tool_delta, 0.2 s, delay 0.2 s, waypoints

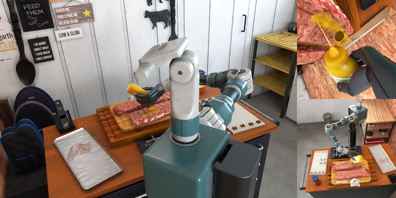R -87 635 1207, -84 8 54, -40 58 -71, 43, tips 15 16 124, 21 74 125, 4 74 125, -12 73 121, -27 69 109. Base. Camera 826, -4 48 88, 100 8 0

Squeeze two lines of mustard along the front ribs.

R520474482500500500486t499527494i499485496m501491498r500496499l500500500 B500500500
